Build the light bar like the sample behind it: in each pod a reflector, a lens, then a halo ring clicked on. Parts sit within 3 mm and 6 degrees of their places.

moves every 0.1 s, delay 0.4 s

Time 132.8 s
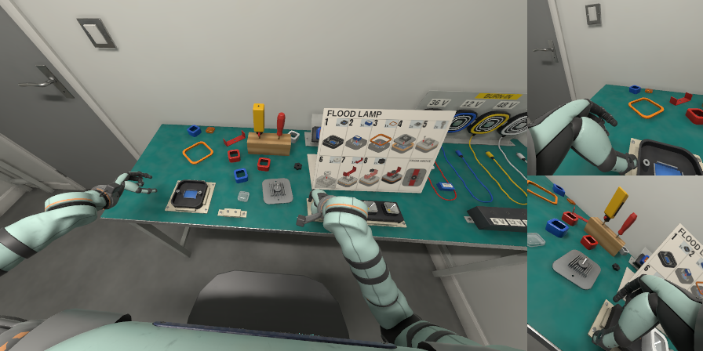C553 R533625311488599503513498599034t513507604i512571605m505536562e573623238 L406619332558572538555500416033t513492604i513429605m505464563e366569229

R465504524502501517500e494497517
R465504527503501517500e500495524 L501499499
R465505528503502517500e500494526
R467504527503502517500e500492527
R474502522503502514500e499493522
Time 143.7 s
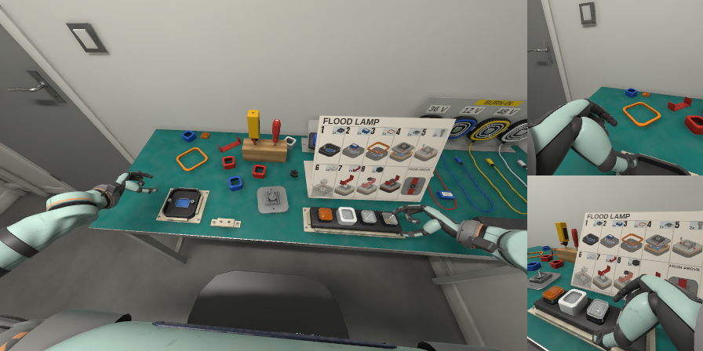C553 R596620299431572504507501600034t513507604i512570605m505537562e629568206 L406619333558572539556500417033t513492604i513429605m505464563e367570232

hold
hold
hold
hold
hold
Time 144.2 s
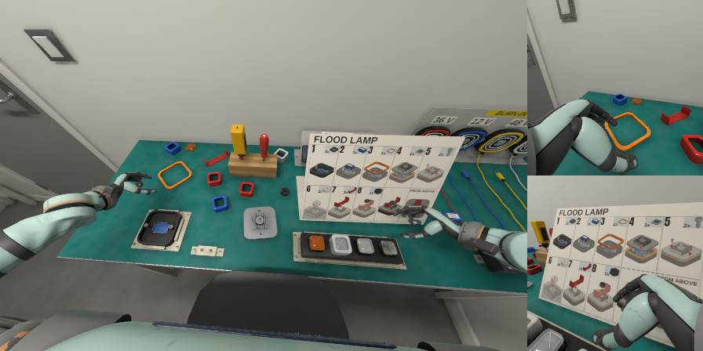C554 R595621296431572504507502600034t513507604i512570605m505537562e627567200 L405619330557572538556500417033t513492604i513429605m505464563e365569226

hold
hold
hold
hold
R512498500500502500500 L496501512500497500500t500501500i500499500
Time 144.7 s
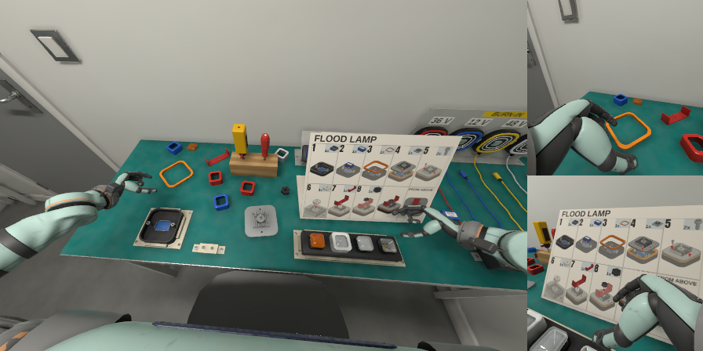C553 R596621297431572504507501600034t513507604i512570605m505537562e628568203 L406619332558572539556500417033t513492604i513429605m505464563e366570229

R527499501500505500500 L492503528500494500500t500506500i500494500
R539500502500506500500 L489504539500492500500
R546499503500507500500 L486505546500490500500i500495500
R549499503501509500500 L486505549500489500500
R549499502501509500500 L486505549500489501500
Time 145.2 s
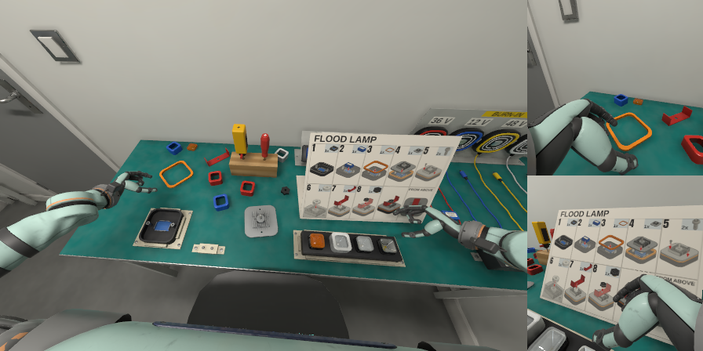C553 R598620298431572505508501600034t513507604i512570605m505537562e628568203 L405619334557572540557500418033t513493604i513429605m505464563e366571231

R550499501500509499500 L485505548500489501500
R549499501500509499500 L485505548500489501500
R549498502500508499500 L485506548500489501500e523512544
R546498502500508499500e501509515 L486505546500489500500
R537499501501507500500 L488503537500491500500
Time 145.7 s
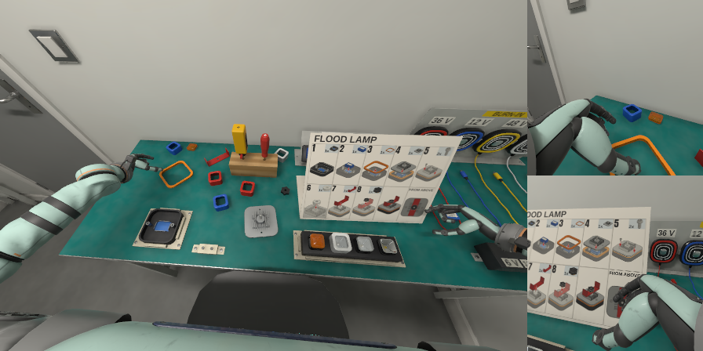C553 R620621299432572514521501598034t513507604i512570605m505537562e627572202 L398622356550572548569499428042t513498604i513423605m505464563e372583250

R525499500501505500500 L491502525501494501500
R512498499 L495501512501496501500
R503498499 L498499503
hold
R499498499
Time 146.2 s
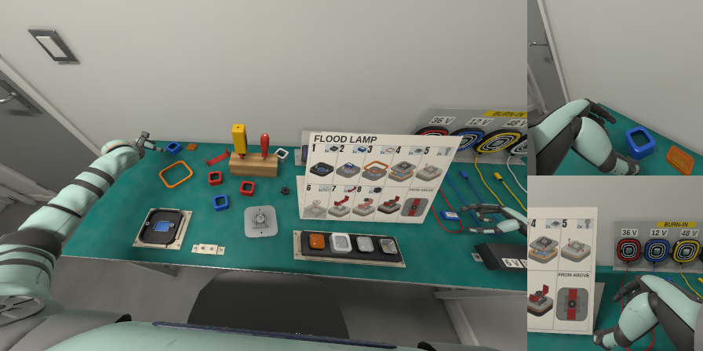C553 R647621300435571525536500593034t513507604i512570605m505537562e627576209 L390626384540573556582499443042t513498604i513423605m505464563e384588272

hold
hold
L498499499
hold
hold
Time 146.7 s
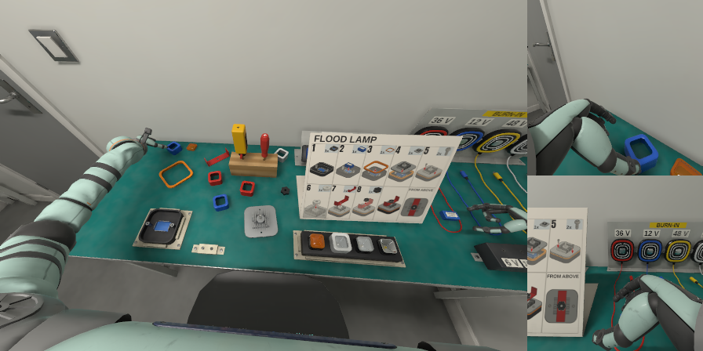C553 R651620300436572527538500592034t513507604i512570605m505537562e627576211 L389627388537573558584500446042t513498604i513423605m505464563e387589276

hold
L501506505500501500500
L503514512500502500500
L505517515500503500500
L506519514
L506517512500501500500
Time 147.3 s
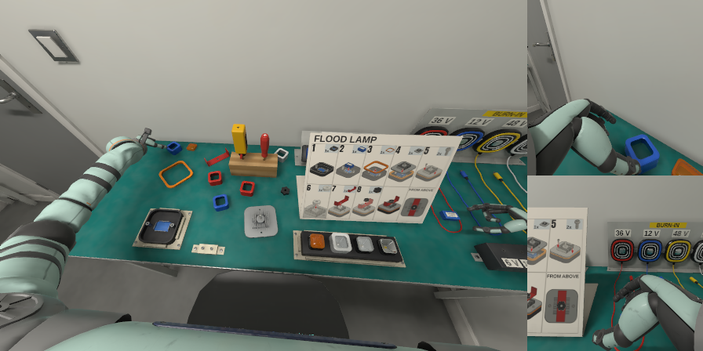C553 R651620300436572527538500592034t513507604i512570605m505537562e627576210 L388627388537573558584500446042t513498604i513423605m505464563e387589276

L506515509
L505512507
L503509505t500497500i500503500
L502504503t500491500i500509500
L501501501t500488500i500512500
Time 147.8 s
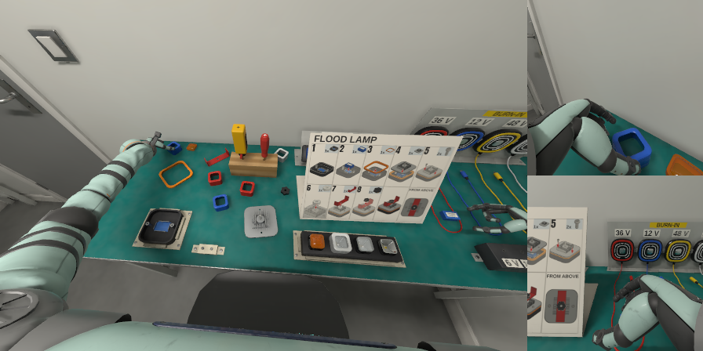C553 R651621300436572527538500592034t513507604i512570605m505537562e627576210 L391636395539573556582500443042t513498604i513423605m505464563e395590284

Lt500489500i500511500
L499499499t500496500i500505500m500500499
Lt501485498i501516498m500500498
Lt502474495i503527494m500500497
L500497499t502471494i503529493m500500497
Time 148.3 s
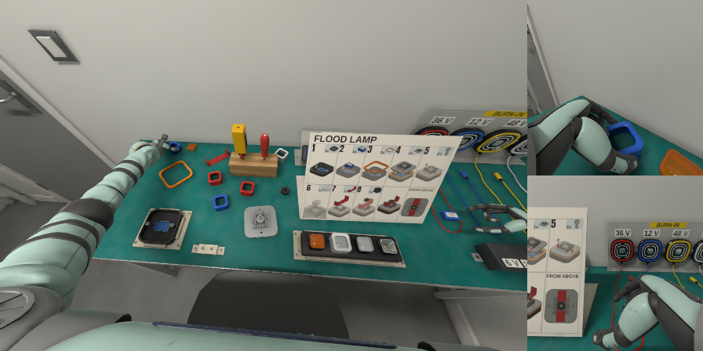C553 R651621300436572527538500592034t513507604i512570605m505537562e627576210 L393642398540573556582500443035t513494604i513428605m505464563e401590289

L500485499t502469493i503531492m500500497
L499472498t502469492m500500497
L501464497
L505463494500501500500m500500497e483492491
L514470487500504500500e482495486
L523481479500506500500e484501481
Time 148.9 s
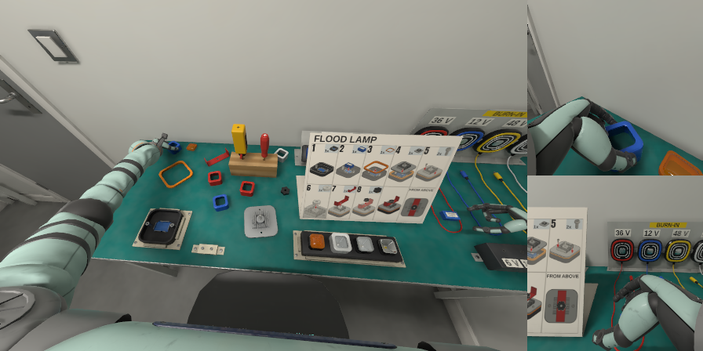C553 R651621300436572527538500592034t513507604i512570605m505537562e627576210 L393639398539573556582500443030t513490605i512432605m505464559e399590288

L532489473500508499500m500500498e486506477
L538496468500509499500e488509476
L540499466500510499500
L540499466500511500500t501469492m500499499
L540500466500511500500
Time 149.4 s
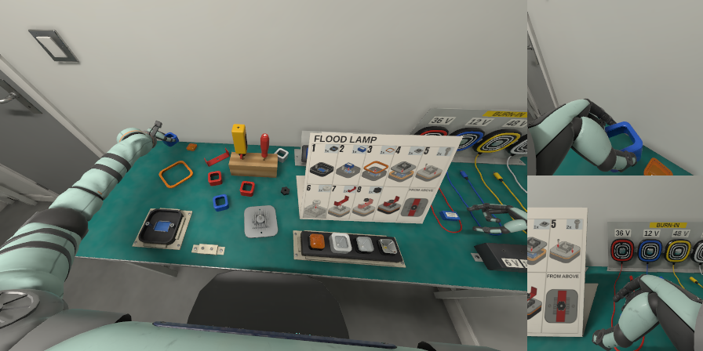C553 R651621300436572527538500592034t513507604i512570605m505537562e627576210 L399624393541573554580500439029t513490604i511432605m505464555e390588281

L540500466500510499500
L541500466500510499500
L541499466500510499500e498506486
L540499466500510499500
L540500465499510499500
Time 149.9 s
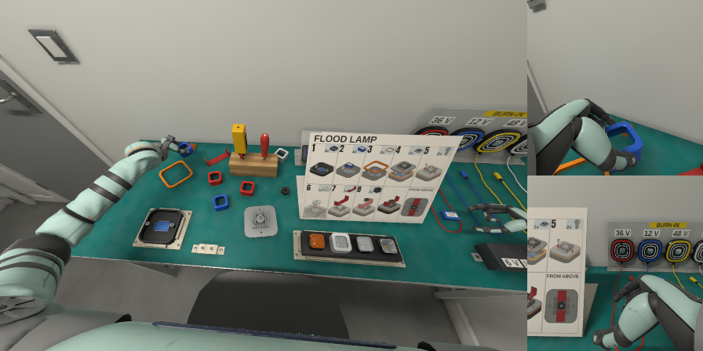C553 R651620300436572527538500592034t513507604i512570605m505537562e627576210 L421622375550573546567501426030t512490604i511432605m505463553e385593268

L541500466499511500500
L541499466500511500500
L540499466500510499500e507509493
L540499466500510499500e508509495
L540500466500510499500e510511496
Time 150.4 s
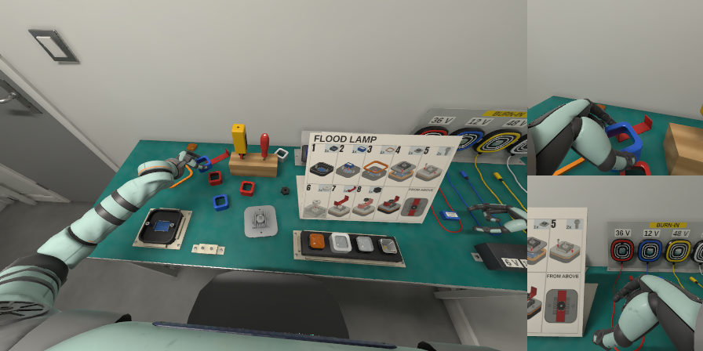C553 R651620301436572527538500592034t513507604i512570605m505537562e627576211 L444622356558573537553500416030t512490604i511432605m505463553e385598261

L540499466500510499500
L540498466499510500500
L539499466499510500500t500469492i505531491m500500499
L539499467500510499500
L540498466500510499500e520513500
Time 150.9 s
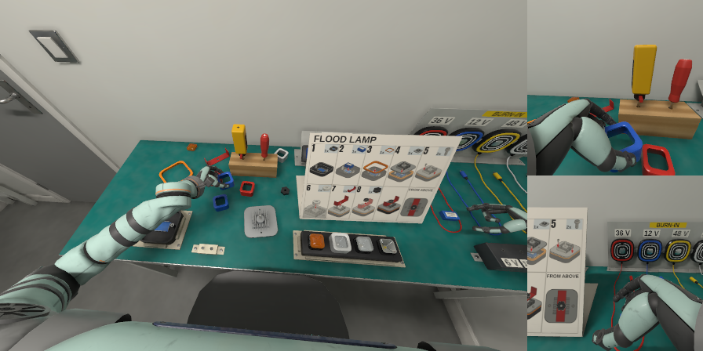C553 R651621301436572527538500592034t513507604i512570605m505537562e627576211 L466623337564573526537500407030t512490604i511432605m505463553e390604257

L539498466500510500500e521512501
L539498467500510500500e524513500
L540499467500510500500e526513499
L540499466500510500500e528512499
L539498466499510499500e528511499
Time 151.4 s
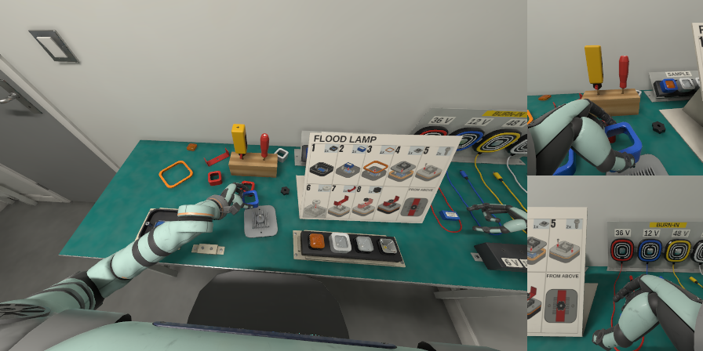C553 R651621301436572527538500592034t513507604i512570605m505537562e627576211 L489622318567573513519500402030t510490604i511432605m505463552e400612256

L537498468499509499500e528510499
L529499475500508500500t504469493
L520498482500506500500
L510498490
hold
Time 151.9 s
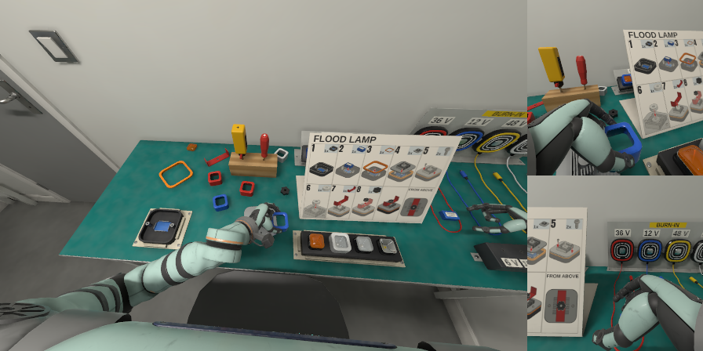C553 R651621301436572527538500592034t513507604i512570605m505537562e627576211 L509623301568573502503500400030t509490604i511432605m505463552e415619255

hold
hold
hold
L511499499499500499500
L524499498499500498500
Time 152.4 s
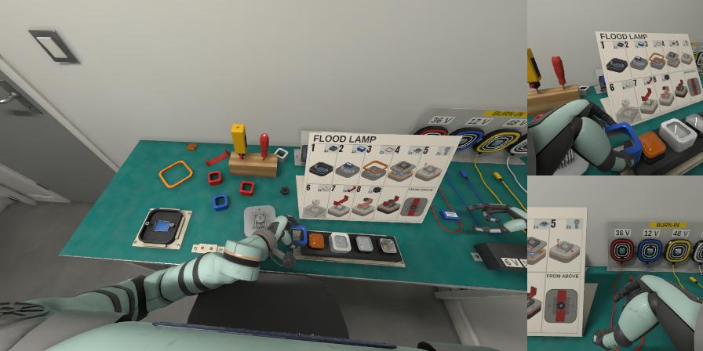C553 R650621301436572527538500592034t513507604i512570605m505537562e627576211 L521622291568573495493500400030t510490604i511432605m505463552e423622254

L530499497499500497500e528503504
L531499497499500497500e528501504
L522503498e519500502
L510508498e507500501
L503512498e499500500
